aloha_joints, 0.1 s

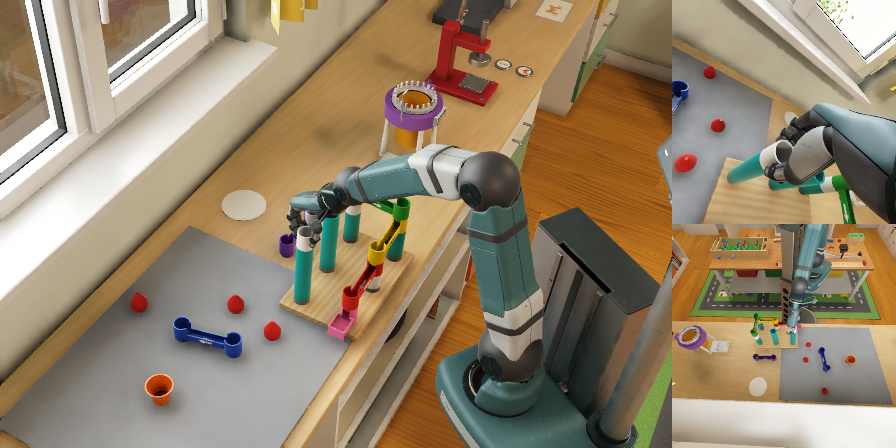R joints 75 14 117 12 4, 210 -500 231, 4 2 -100, 20 -98 -1, 32, tips 15 20 125, 21 67 126, 4 67 125. Torso joints 582. Base. Camera 854 676 1573, -37 -61 -70, -88 48 5
[1.312, 0.244, 2.050, 0.209, 0.074, 0.33, 0.015, 0.020, 0.125, 0.021, 0.067, 0.126, 0.004, 0.067, 0.125, 0.582, 0.000, 0.000, 0.000]

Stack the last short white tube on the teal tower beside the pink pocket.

[1.312, 0.239, 2.047, 0.217, 0.074, 0.39, 0.015, 0.016, 0.125, 0.021, 0.071, 0.126, 0.004, 0.072, 0.125, 0.582, 0.000, 0.000, 0.000]
